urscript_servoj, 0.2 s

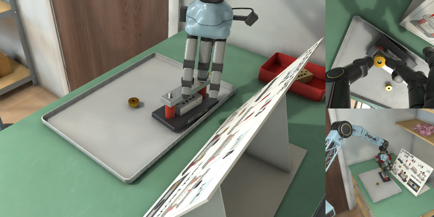R joints -13 50 -19 80 18 54 72, 849 22 102, -1 -1 -100, 13 -99 1, 22, tips 0 -24 175, 30 95 176, 0 21 178, -30 95 176. Torso joints 518. Camera 968 -665 538, -24 74 -63, 95 31 0
servoj([-0.2335, 0.8811, -0.3335, 1.3882, 0.3105, 0.9351, 1.2641])
rq_move(218)
set_thumb([0.000, -0.024, 0.175])
set_index([0.030, 0.095, 0.176])
set_middle([0.000, 0.021, 0.178])
set_ring([-0.030, 0.095, 0.176])
set_torso([0.518])

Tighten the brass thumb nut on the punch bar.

servoj([-0.2016, 0.8664, -0.2783, 1.3890, 0.2523, 0.9302, 1.0583])
rq_move(217)
set_index([0.030, 0.097, 0.176])
set_middle([0.000, 0.022, 0.178])
set_ring([-0.030, 0.095, 0.175])
